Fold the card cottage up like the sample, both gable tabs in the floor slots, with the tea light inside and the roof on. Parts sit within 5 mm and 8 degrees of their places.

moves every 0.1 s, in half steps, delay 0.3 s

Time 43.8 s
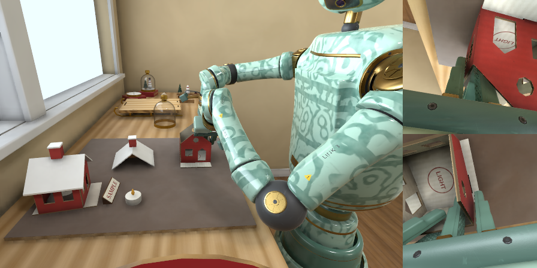C522 R502582438487599500490498599015e532530506 L508579427494579561400500491015e539569336

R512408500 L482404454496482495500
R502410517499500497500 L458420440491462488500e456422464
R480428548499500493500 L431458418484438480500e470430456
R462446573501500489500 L415488402480422475500e479434452
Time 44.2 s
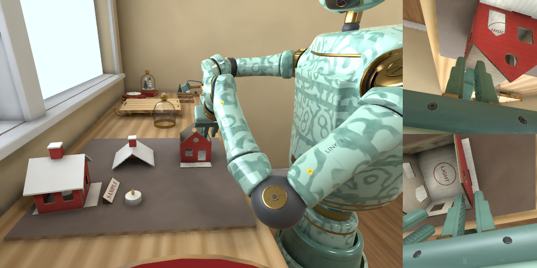C522 R503571438487599500490499599015e531524507 L508567421492580560401500487015e535563331

R456458583501500487500 L409500397480418475500
R455464585501500487500 L410502395480416475500
R456468588502500488500 L415502393480416475500
R456468583501500489500 L417504394480418475500
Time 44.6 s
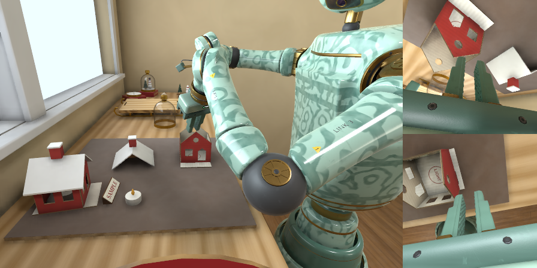C522 R498556450492600500490499599015e533513512 L492559402480588543419510442015e528547322

R461472574501500489500 L419506395480418475500e484446505
R467476564502500492500 L428520407480426478500
R474480552501500494500 L446544429484444484500
R483486534500500496500 L466560454489464491500
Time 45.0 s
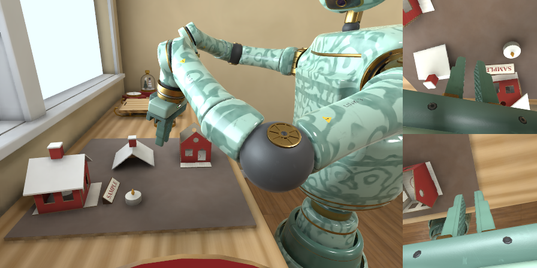C522 R489549468502600500489500599015e537509517 L473560379479597515471509405015e525533316

R494494515 L486564481495482497500
L497548496
R502500501502500501500 L502522501
hold
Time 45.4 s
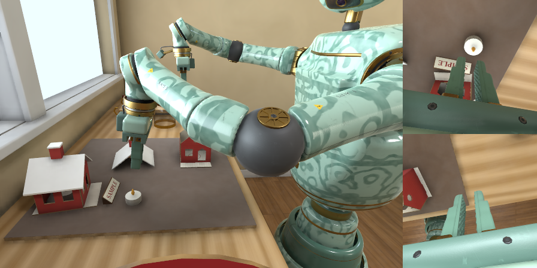C522 R484546478507600500489501599015e538507517 L463570365488599499509500400015e522529319

hold
R501498498
hold
L500504500500500500540
L499510497501500498540
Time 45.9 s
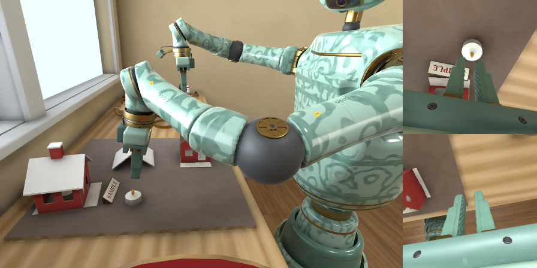C522 R484546478507600501489500599015e538507517 L463574365487599498510499400015e523532319

L497520496501500498525
L496530495
L493536496
L495538497
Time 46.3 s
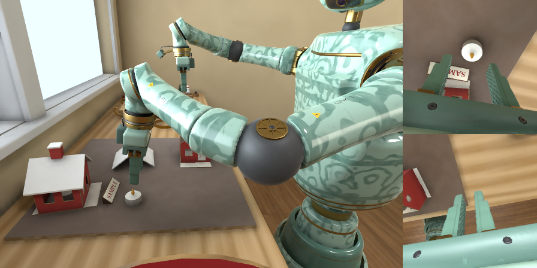C522 R484546478507600501489500599015e538506517 L462575365488599499510500400054e523533319

L495536497
L497532498
L498528499
L498522499
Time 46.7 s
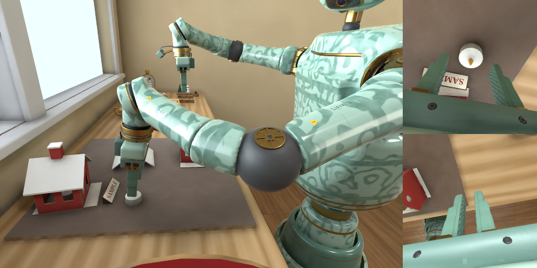C522 R484546478507600501489500599015e538506517 L461583364488599499509500400060e524537321

L500514500
hold
hold
L500498500
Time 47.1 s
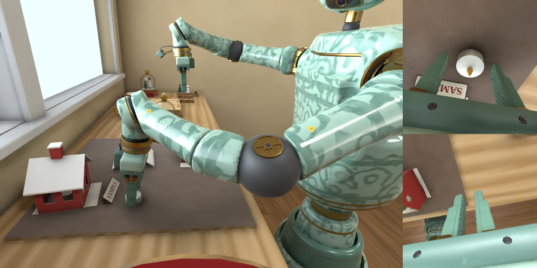C522 R484546478507600501489500599015e538506517 L460589364488599499509500400060e525540322

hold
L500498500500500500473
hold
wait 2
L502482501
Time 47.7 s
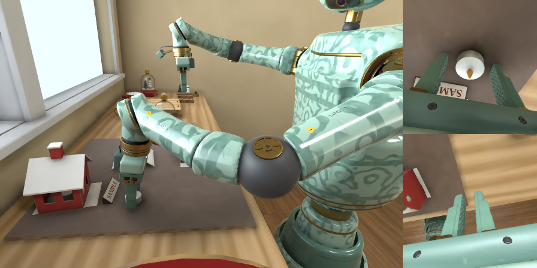C522 R484546478507600501489500599015e538506517 L460590364488599499510500400055e525540322

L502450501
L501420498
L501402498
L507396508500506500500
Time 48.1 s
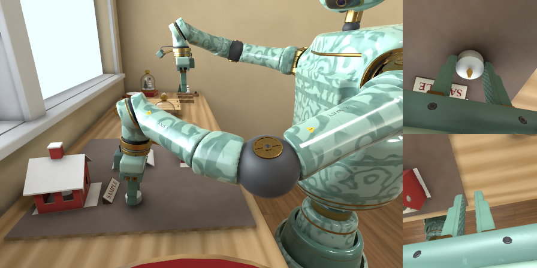C522 R484546478507600501489500599015e538507517 L460589364488599499509500400036e525540322

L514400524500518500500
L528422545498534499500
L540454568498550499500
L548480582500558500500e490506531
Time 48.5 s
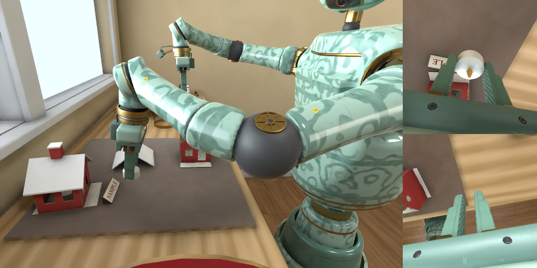C522 R484546478507600501489500599015e538506517 L460569365487599499508500400037e522529320

L550494587501562498500
L550500587501562498500
L553500587500562500500
L553500587500562500500
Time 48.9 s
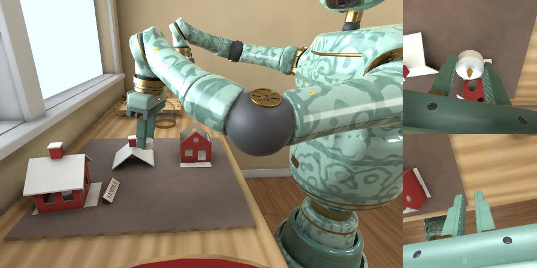C522 R484546478507600501489500599015e538507517 L468558378488599502474499403036e520525324

L551498586500562500500e494518556
L552498584500562500500e495518562
L552500584500562500500e497514563
L549500580501558498500e501512564
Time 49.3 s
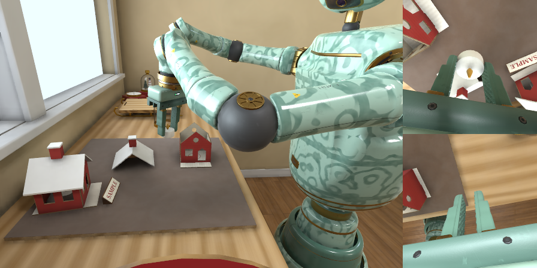C522 R484546478507600501489500599015e538507517 L479558397491599507433499426036e518527334

L546500574501554498500
L538502563502544501500
L529508546502534501500
L518508529500522500500
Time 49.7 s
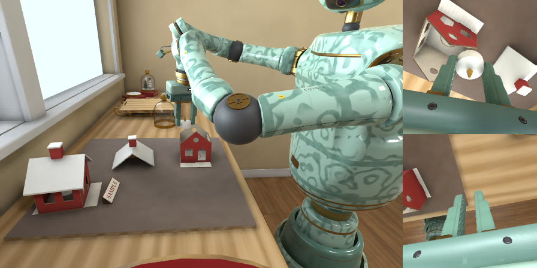C522 R484546478507600501489500599015e538507517 L490558415496599510407500464036e517530347

L509504512
hold
hold
hold
